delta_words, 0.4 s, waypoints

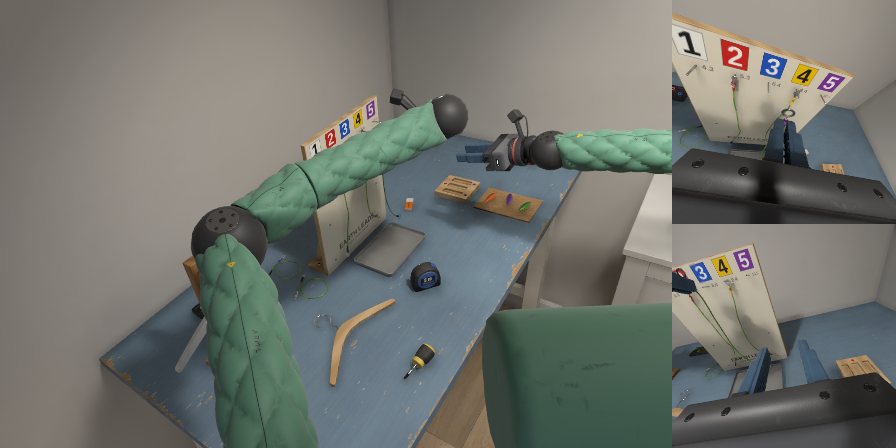R 255 623 1082, -78 25 58, 60 0 80, 40. L 53 531 1033, -55 50 67, 72 -14 68, 4. Base. Camera 891, -8 60 80, 99 13 0

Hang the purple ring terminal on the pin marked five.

R right 0 tipaway 0 L right 43 down 26 away 77 tipnear 4 ccw 1 tipleft 6 close 4 B500500500
